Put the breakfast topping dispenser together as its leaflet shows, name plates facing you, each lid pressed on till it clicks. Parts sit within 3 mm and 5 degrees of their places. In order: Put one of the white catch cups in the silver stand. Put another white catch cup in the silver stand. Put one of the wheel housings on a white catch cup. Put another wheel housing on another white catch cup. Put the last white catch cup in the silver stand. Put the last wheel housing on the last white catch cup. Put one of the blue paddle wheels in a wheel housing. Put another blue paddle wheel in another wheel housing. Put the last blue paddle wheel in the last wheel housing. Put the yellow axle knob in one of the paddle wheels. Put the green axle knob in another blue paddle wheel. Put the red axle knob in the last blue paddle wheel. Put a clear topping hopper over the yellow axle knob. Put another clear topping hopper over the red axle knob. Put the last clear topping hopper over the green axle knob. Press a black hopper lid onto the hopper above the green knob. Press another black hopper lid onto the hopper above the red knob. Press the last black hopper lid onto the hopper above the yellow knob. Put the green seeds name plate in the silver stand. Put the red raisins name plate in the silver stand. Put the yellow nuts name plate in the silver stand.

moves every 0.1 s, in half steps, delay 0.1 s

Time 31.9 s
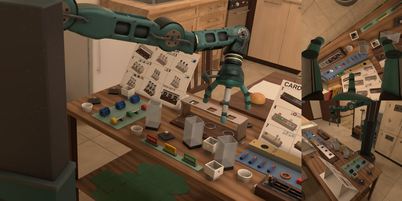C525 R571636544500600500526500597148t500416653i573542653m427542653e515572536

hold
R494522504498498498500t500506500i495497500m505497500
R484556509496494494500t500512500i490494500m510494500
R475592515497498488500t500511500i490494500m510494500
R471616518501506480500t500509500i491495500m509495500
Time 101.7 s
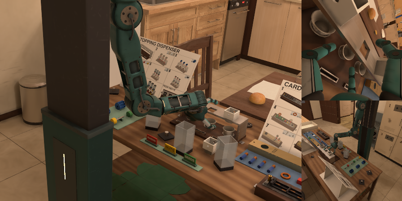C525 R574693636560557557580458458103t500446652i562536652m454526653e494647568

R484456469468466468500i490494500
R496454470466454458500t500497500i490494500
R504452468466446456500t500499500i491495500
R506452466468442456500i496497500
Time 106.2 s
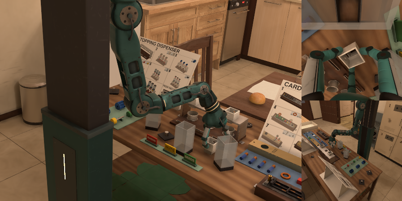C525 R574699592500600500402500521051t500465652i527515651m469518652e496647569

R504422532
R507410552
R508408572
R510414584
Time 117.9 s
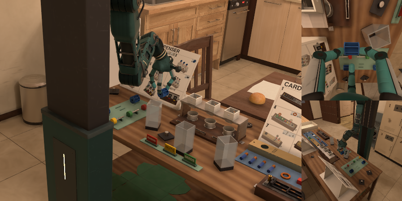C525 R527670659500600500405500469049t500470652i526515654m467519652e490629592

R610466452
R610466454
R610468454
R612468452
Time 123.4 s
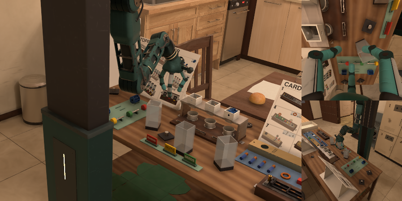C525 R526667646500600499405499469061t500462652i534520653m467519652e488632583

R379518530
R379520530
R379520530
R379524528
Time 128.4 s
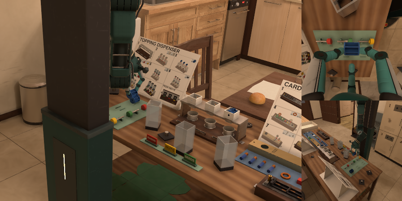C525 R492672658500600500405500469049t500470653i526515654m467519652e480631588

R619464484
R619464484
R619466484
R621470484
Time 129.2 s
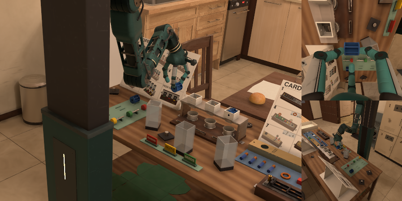C525 R542658651500600500405500468049t500470653i526515654m467519652e498627593

R623488484
R619498484
R611510486
R586528490
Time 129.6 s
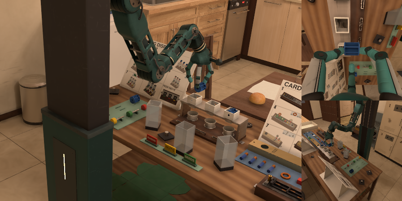C525 R568657647500600500405500468049t500470653i526515654m467519652e511622595

R556542493
R526546497
R506538500
R496524500502502498500
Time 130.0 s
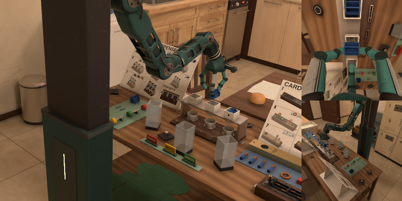C525 R578665646500600500405500468049t500470653i526515654m467519652e515620595

hold
hold
hold
R500504500498498500500
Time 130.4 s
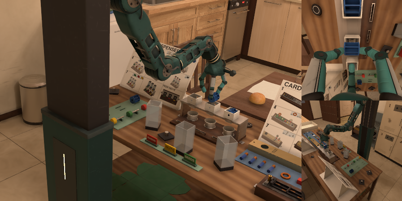C525 R578667645501600501405501469049t500470653i526515654m467519652e514621594

R502508498
R502514498
R500520498
R498524498
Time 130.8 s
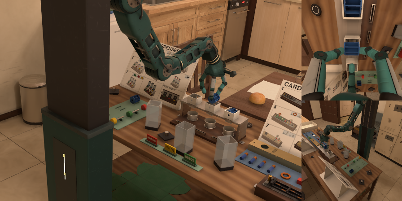C525 R578669645500600500405500468049t500470653i526515654m467519652e514621594

R498526500
R500530500
R502524502
R500514500
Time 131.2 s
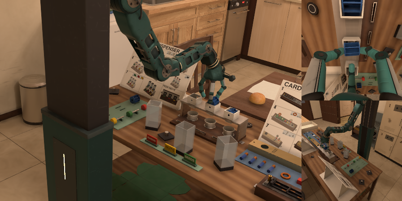C525 R578674645500600500405500468049t500471652i527515654m467519652e514621594

R500504500500500500500
Rt500499500i495497498
Ri493496497
R500500502i491495496
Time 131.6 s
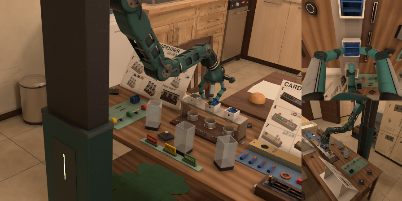C525 R578675645500600499405500469049t500470653i526515653m467519652e514621594

R502488502498500504500t500502500i489493496
R502474504494502506500t500505499
R504464504492502506500t500509498
R502466502492502506500
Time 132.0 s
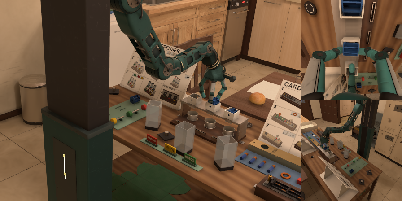C525 R578672645497600497405496469049t500467654i523513652m467519652e516619597

R500478500
R498492500498500502500t500505499i500500501
R500500500t500508497i501500501
Rt500510496
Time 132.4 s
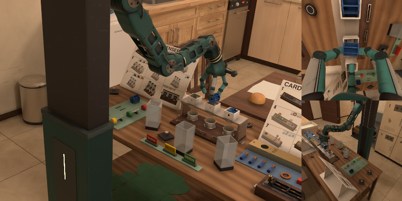C525 R578668645495600494405493470050t500468654i525514653m467519652e517617598

Rt500511495i497498499
R498500498502496498500t500510496i492496497
R496498496502492498500t500507498i488493496
R496500494504490498500
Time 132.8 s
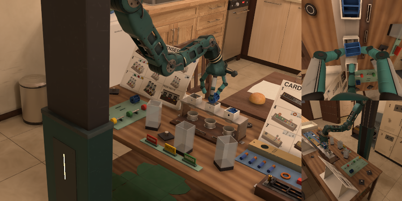C525 R578668645496600495405494468049t500474651i529517654m467519652e517618597

R496502496504490496500
R498510498
R498520500
R500526500
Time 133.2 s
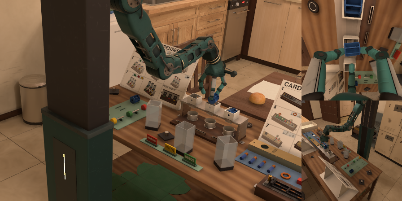C525 R578669645498600496407497463049t500472652i528516654m467519652e515620595

R500526500
R500524500
R500522498
R500514498
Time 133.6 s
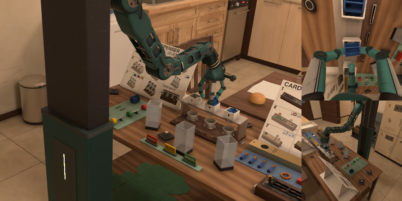C525 R578675645498600496407496463049t500472652i528516654m467519652e515620595

Rt500499501
R498506498t500498502
Rt500497502
hold
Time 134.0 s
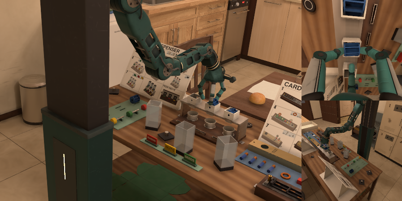C525 R577675645499600496407497463049t500469653i526515653m467519652e515620595

Rt500501500
Rt500507498
Rt500492499i507504500
Rt500490499i506504499
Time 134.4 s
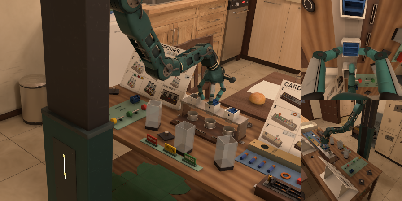C525 R577676644498600496407497463049t500467654i523513652m467519652e515620595

Rt500489499
Rt500490500i507504500
Rt500497500i510506501
Rt500501501i511507502
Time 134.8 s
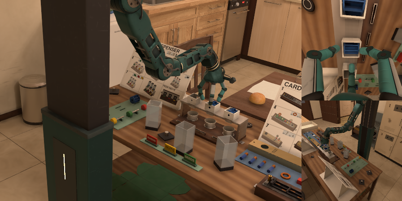C525 R577676644498600496407496463063t500454653i530517651m467519652e515620595

R500500500t500505500i505503501
Rt500506500i499500501
Rt500505499
Ri497498500
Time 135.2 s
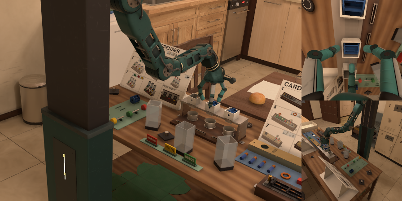C525 R577676644498600496407496463064t500459653i536521653m467519652e515620595

hold
hold
R498480500
R498462498
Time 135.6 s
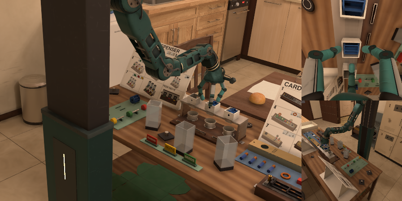C525 R577675644498600496407497463061t500461653i534520653m467519652e515620595

R498456500
R500462500
R500476500
hold
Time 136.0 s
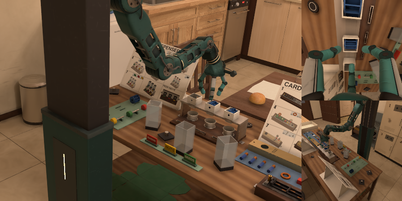C525 R577667644498600496407497463061t500461653i534520653m467519652e515620595

hold
hold
B500500502
B498500506
B496500514
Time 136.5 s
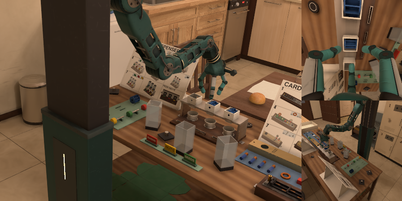C525 R577667645498600496407497463061t500461653i534520653m467519652e515620595

B494500522
R498498500 B492500530
R498500502500498500500 B489500536
B487500543
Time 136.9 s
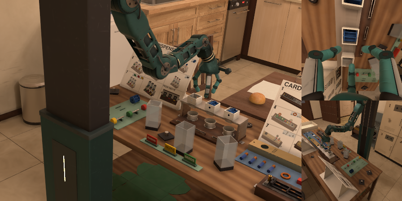C525 R568667650498600496410496456061t500461653i534520653m467519652e509620596

B486499549
R498498498 B485499556
B483499561
R498500500 B481499566
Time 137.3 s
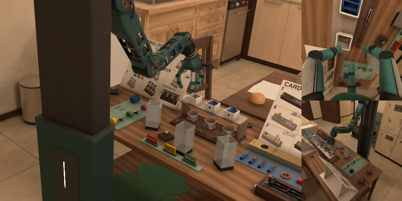C525 R548667659499600496418496443061t500461653i534520653m467519652e496620597

B479499571
B478498575
B477498579
B477498582
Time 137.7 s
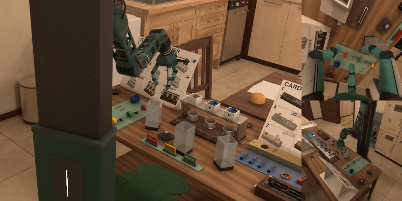C525 R517667666500600495432496427061t500461653i534520653m467519652e479620595

R500500500 B476498584
B475498586
B475498587
B475498587
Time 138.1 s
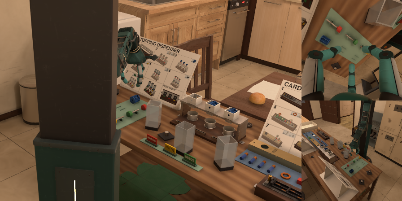C525 R481667667501600495452496413061t500461653i534520653m467519652e461620588

B475498587
B475498586
B476498585
B476498583
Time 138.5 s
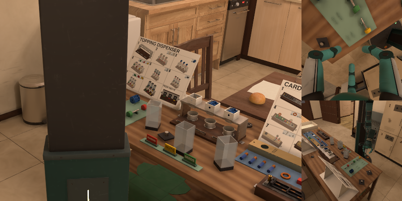C525 R444667657502600496475496403061t500461653i534520653m467519652e445620577

B477498579
B478498576
B480498572
B481498568
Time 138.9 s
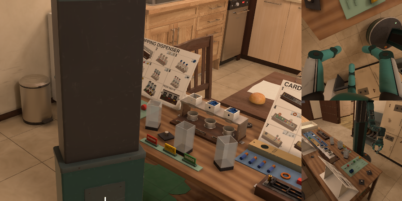C525 R414667641503600496498496400061t500461653i534520653m467519652e434620563

B482498563
B483498556
B485499550
B487499544
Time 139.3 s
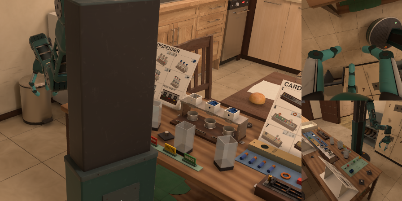C525 R393667624503600497516496401061t500461653i534520653m467519652e427620552

R502500502 B489499538
B491499532
B493499525
R500500502 B496499518
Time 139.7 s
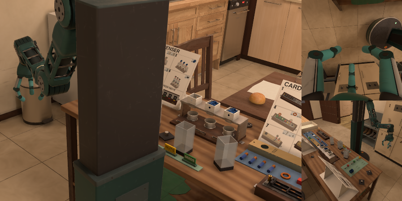C525 R383667613504600497526496404061t500461653i534520653m467519652e425620545

R502500502 B498499510
B500499502
B504499493
B510499483
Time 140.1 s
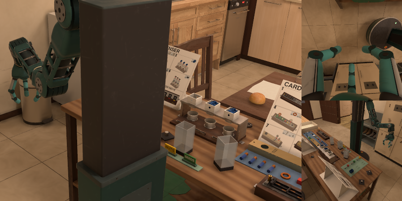C525 R382667610504600497528496404061t500461653i534520653m467519652e424620544

B516499474
R500502504 B521499466
B526498458
R500502504500502500500 B530498449
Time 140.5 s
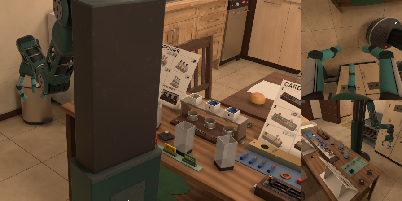C525 R389667624503600497519497402061t500461653i534520653m467519652e425620555

B534498443
B538498437
B541497430
R502502502 B544497424
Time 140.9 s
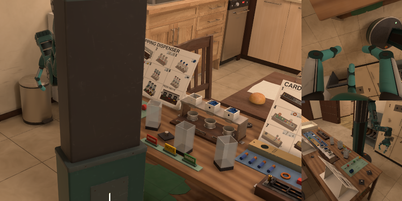C525 R405667648503600497500497400061t500461653i534520653m467519652e429620575

B545497421
B546496420
B546496417
R502498500 B545496419
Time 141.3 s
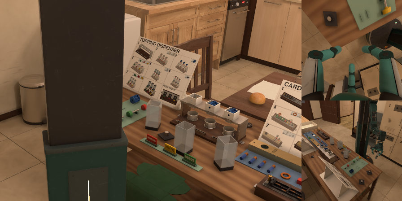C525 R433667674502600496476497403061t500461653i534520653m467519652e439620597

B544496422
B543497425
B541497430
B538497434
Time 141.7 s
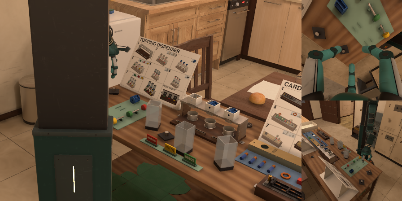C525 R465667692501600496454497411061t500461653i534520653m467519652e453620616

B534498440
B530498449
B525499457
R498498498 B520499466
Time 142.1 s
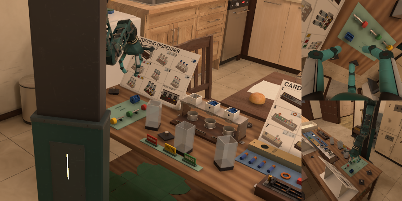C525 R493667700500600495439496421061t500461653i534520653m467519652e465620627

R496498498 B515499475
B510499483
R496498498
hold
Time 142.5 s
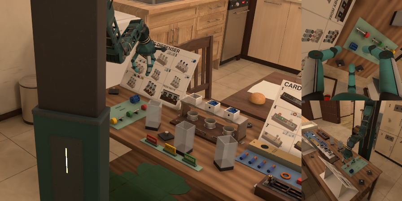C525 R503667703500600495434496425061t500461653i534520653m467519652e469620631

hold
hold
hold
R502502502
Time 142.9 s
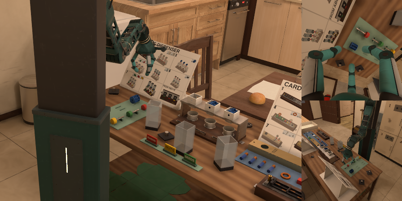C525 R502667702500600496434497425061t500461653i534520653m467519652e469620630

hold
hold
hold
R482522499500516500500 B500500500
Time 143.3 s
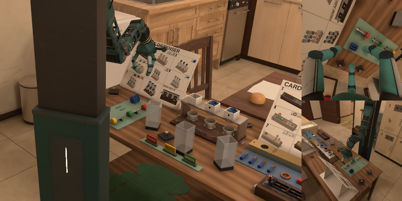C525 R503667703500600496434497425061t500461653i534520653m467519652e469620630

R464548502502532500500
R448572503504548500500
R442582503504556498500
R450584501504554498500
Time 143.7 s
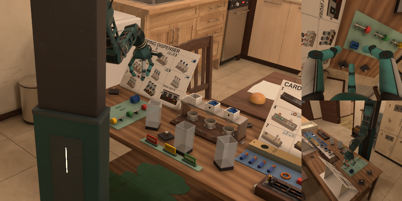C525 R495678703499600497417498444061t500461653i534520653m467519652e464621631

R464576500504544498500
R480558501504528498500
R492540500502514500500
R498522500
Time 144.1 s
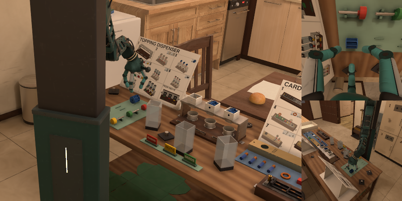C525 R488693703500600500405500468061t500461653i534519653m467519652e461618635

hold
R500500500
hold
R500502500
R500514500502500498500
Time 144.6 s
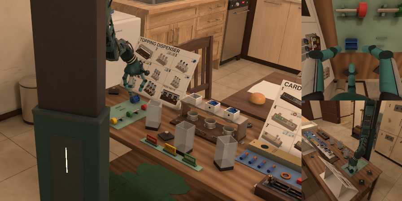C525 R488694703500600500405500469061t500461653i534519653m467519652e461618635

R502528502
R500534500
R500528502
R500518500
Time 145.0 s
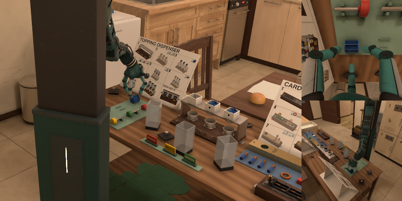C525 R488700703501600500405501469061t500461653i534519653m467519652e462616638

hold
hold
hold
Rt500510500i492496500
hold
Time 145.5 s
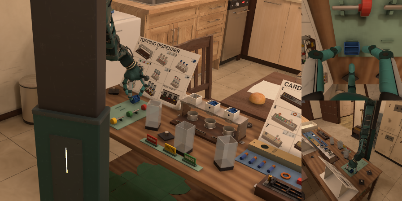C525 R488701703501600501405501469061t500461653i534519653m467519652e462615638

Ri493496500
Ri495497500
Rt500503499i492495499
Rt500504499
